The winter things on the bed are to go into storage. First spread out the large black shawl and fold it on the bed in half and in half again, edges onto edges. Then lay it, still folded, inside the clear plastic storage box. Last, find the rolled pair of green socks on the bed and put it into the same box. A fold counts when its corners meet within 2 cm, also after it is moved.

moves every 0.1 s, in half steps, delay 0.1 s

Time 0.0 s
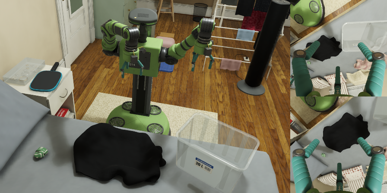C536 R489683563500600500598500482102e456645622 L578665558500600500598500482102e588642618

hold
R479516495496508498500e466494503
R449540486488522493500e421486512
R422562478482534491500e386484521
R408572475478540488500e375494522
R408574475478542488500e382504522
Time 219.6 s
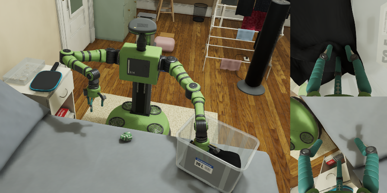C536 R433763588498600491483491402090e383705641 L596785502517596477470483406040e584721585

L499494503500500500507
L498468511503500501500
Re502500499 L497440521505498504514e531458513
L504422538509494506500
L516428557514490507527
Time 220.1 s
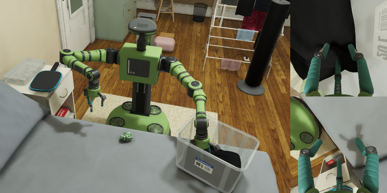C536 R433763588498600491483491402090e383705641 L596777505516596479472484405061e589716587

L533446577521484510500
L545462585522480512519
L544476579521482510500
L535484563516486509500
L520494537511492505500
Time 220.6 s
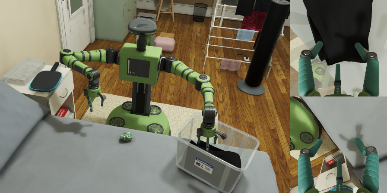C536 R433763588499600491483491402090e383705641 L604768521511599494483496401090e600711594

hold
hold
hold
hold
L492522510508486497496
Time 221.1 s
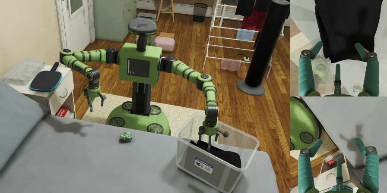C536 R433763588499600491483491402090e383705641 L605768523510599497485498401090e601711595

L487544521517472496492
L480562528523462494500
L480566528521462495500
L484564523518470498500
L488560518512478499500
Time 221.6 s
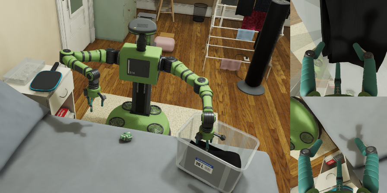C536 R433763588498600491484491402090e383705641 L602779528512598512508511401082e596716590

L492556510506486501500
L495552503
L497542499497498502500
L499530498
L502516499
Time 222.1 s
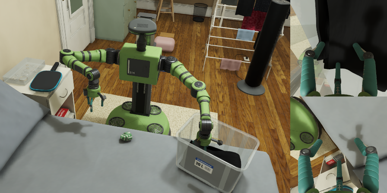C536 R433763588499600491483491402090e383705641 L601790529511598514514513402082e594721590

L502508499498500501497
hold
L500502500500500500496
hold
hold
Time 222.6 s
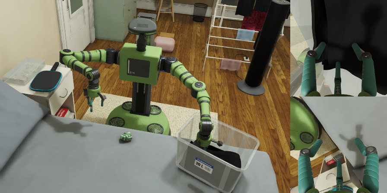C536 R433763588499600491483491402090e383705641 L601790529510599514514512402077e594722590

hold
L501508497492500510500
L498514494485500520490e534496523
L499514496477500527500e553498536
L499510498477500527490
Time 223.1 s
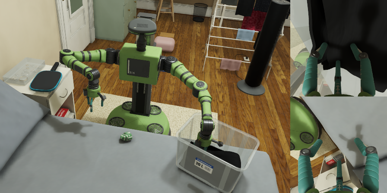C536 R433763588499600491484491402090e383705641 L601792528502600507513506401068e599721593

L499506498480500521490
L499504498486498514490
L497504499491498508490
L498504501496500505490
hold
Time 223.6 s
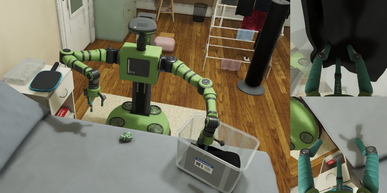C536 R433763588499600491483491402090e383704641 L601791528491600496514497401044e606721599

hold
hold
L500506500502500499490
hold
hold
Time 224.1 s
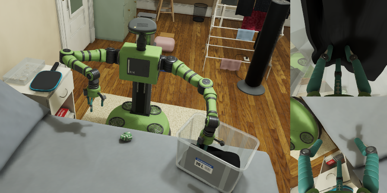C536 R433763588499600491483491402090e383704641 L600791528491599495514497401037e606721599

hold
L500506500501500502490
L500506500501500502490
L501506502500500500492
L501506502502500499500
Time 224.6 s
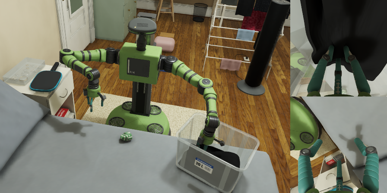C536 R433763588499600491483491402090e383704641 L600791528490599495514497401029e606721599

L503506501502500499490
L503506501502500499490
L502506499502500499490
L503506501502500499490
L503506501502500499490
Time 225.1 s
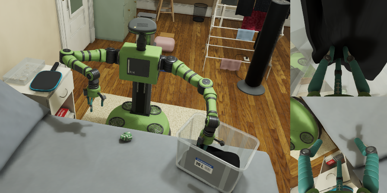C536 R433763588499600491483491402090e383704641 L600791528491599496514497401026e606721599

hold
hold
hold
hold
hold
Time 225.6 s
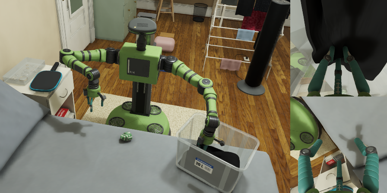C536 R433763588499600491483491402090e383704641 L600791528491599496513497401026e606721599

L496488498502500496500
L491470494506500494500
L485454488506500491500
L483446485506500491500
L483446485503500491500
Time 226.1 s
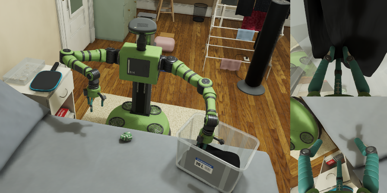C536 R433763588498600491483491402090e383704641 L599785526495600499513499401025e604719596

L484450487503500491500
L488460489502500492500
L489470491
L494484494501500497500
hold
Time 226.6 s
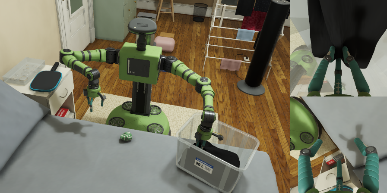C536 R433763588498600491484491402090e383704641 L596777524500600500513500401024e600715594

hold
hold
L492488488497504499500
L483478478496510498500
L475466466493514497500
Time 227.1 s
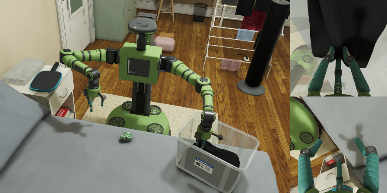C536 R433763588498600491483491402090e383704641 L595775522500600499511499401024e599715593

L472466466494516494500
L474464465492516496500
L475468466493516497500
L482476476494512499490
hold
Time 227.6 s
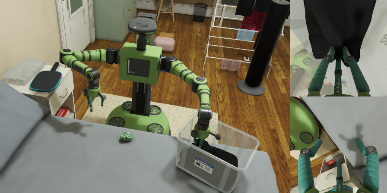C536 R433763588498600491483491402090e383704641 L589768515502600494501494400023e592712589

hold
hold
L500500500500502500500
hold
hold
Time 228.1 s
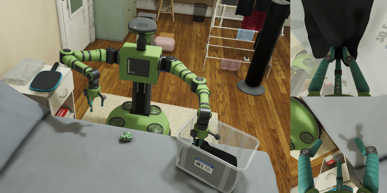C536 R433763588498600491483491402090e383704641 L589768515502600494500494400023e592712588

hold
L499516503501500502500
L497532507504498502500
L497546509505498504500
Re501500502 L495550511505498504500e500516500
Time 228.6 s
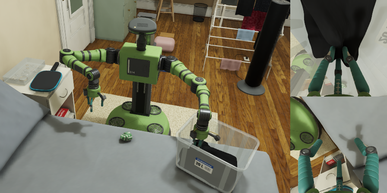C536 R433763588498600491483491402090e383704641 L589772516501600496501496400023e592714588

L495550511505498504500
L495546511505496504500
L496530508
L498518504
hold
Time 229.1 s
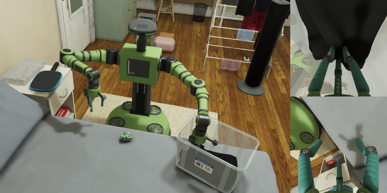C536 R433763588499600491483491402090e383704641 L588780518499600499503499400023e592717588

hold
L500500500
hold
L506504501499498498500
L518514502499496496500
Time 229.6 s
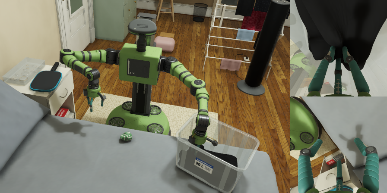C536 R433763588499600491483491402090e383704641 L588781518499600498503498400023e592717588

L531524503498496494500
L538530503497494492500
L539530505497494492500
L538528506496494493500
L537526504496494493500
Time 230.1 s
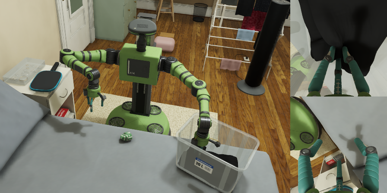C536 R433763588499600491484491402090e383704641 L595786519504600497506497400023e594719590

L534524504496494493500
L531520503496494493500
L527518504
L519516504498498494500
L511516502499498496500
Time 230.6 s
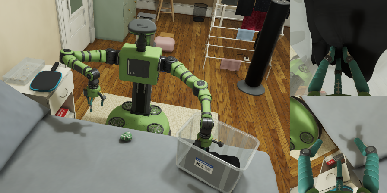C536 R433763588499600491483491402090e383704641 L600788519507600494509493401023e597720592

L507514500501498497510
L506512501502498499507
hold
hold
L501508502502500499514
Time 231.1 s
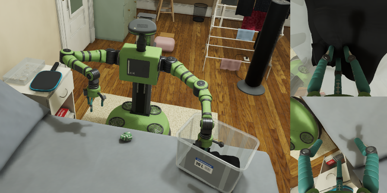C536 R433763588499600491483491402090e383704641 L601789519508599494510493401031e597721592

hold
hold
hold
L500494500500500500503
L498466501500504500500
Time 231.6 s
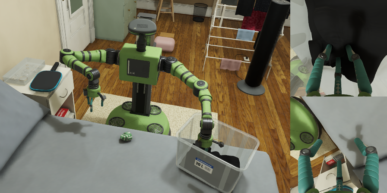C536 R433763588499600491483491402090e383704641 L601789519508599494510493401047e597721592

L499436506502508499510
L499416510502514499500
L501412516503520501531e521454517
L503416522504528502500
L504428524505530504527
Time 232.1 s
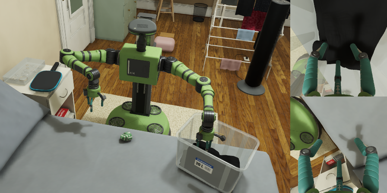C536 R433763588499600491483491402090e383704641 L601773522508600494499494400087e602713595

L504444524507526503500
L502464518504518502500
L501482509503510501500
hold
L500498500
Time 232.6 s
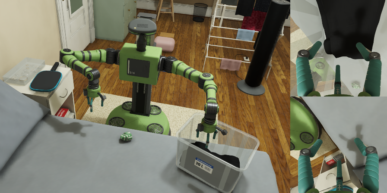C536 R433763588498600491484491402090e383704641 L602766525506600496485497401095e604710597

hold
hold
L489508491500514500500
L477518480501528502503
L467526472501540502500
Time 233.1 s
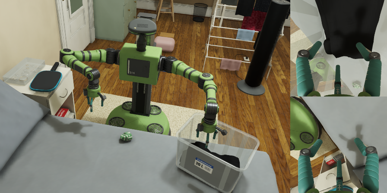C536 R433763588498600491483491402090e383704641 L600766524505600496479497402095e603710596

L465526470503544501500
L465526470503544501500
L465524470503544501505
L465526470501544502500
L467524472501542502500
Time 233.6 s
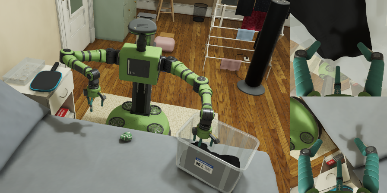C536 R433763588498600491483491402090e383704641 L593772517503600496449498414100e594713589

L478518481501530502500
hold
hold
hold
hold
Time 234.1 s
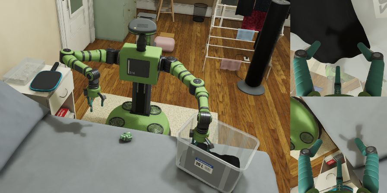C536 R433763588498600491483491402090e383704641 L590774515502600497438498422100e590715587

L499496503501484497500
L502492506501470494497
L502488511503456493500
L502488511503454493496
L502488511503454493500
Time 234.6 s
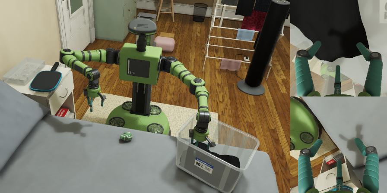C536 R433763588499600491483491402090e383704641 L590773516506600498456501410095e590714587

L502488511503454493500e497486502
L503488512503454493500
L502488513503454493497
L502488513503454493500
L502488511503454493500
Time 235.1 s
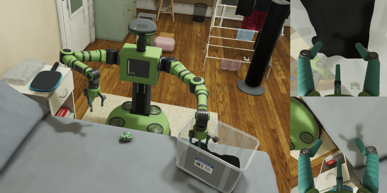C536 R433763588498600491483491402090e383704641 L591770519510599503488504401092e590712587

L503488512503454493500
L503490512503454493500
L503492515502454492500
L504494517501454490500
L505496518499456488500
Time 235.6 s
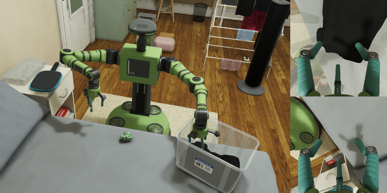C536 R433763588498600491483491402090e383704641 L591768522514599508523505403092e589711587

L506498520500456486503
L507500522499456484500
L506500520499456484504
L507500522499456484500
L506500520500456486500e499490503
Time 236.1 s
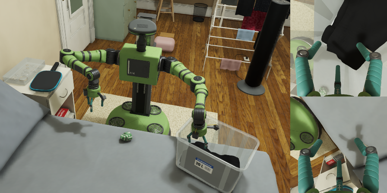C536 R433763588498600491483491402090e383704641 L593768526522597513553500415097e591711588

L505500521500456486500e498490501
L506500520498456487503e501492502
L505500521498458487500e502500499
L505500518498460487500
L504500517501468490500
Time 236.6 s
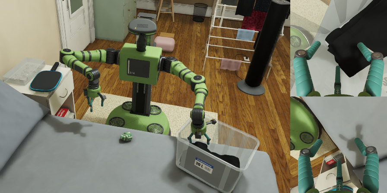C536 R433763588498600491484491402090e383704641 L594768530526594520577492436100e591710588

L502498511500476493500
L502500506499486496500
hold
hold
hold
